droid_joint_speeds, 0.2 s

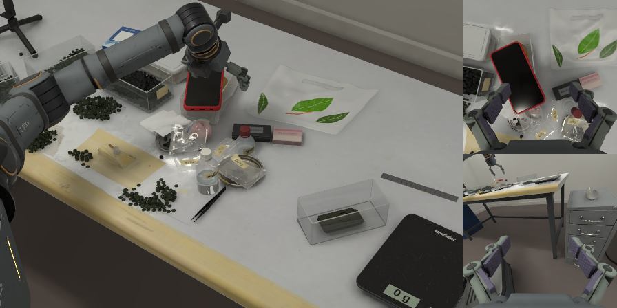R joints 4 43 62 124 -84 86, 484 -332 714, 38 90 -20, 89 -41 -19, 106. L joints 21 69 77 45 -85 41, 497 677 867, 25 40 -88, 83 -56 -2, 106. Torso joints 563. Camera 345 -672 1836, 9 75 -66, 99 -15 -2

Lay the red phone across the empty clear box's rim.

[0.00, 0.00, 0.00, 0.00, 0.00, 0.00, 0.00, 0.30, -0.17, -0.37, -0.43, -0.18, 0.30, 0.00, 0.000]
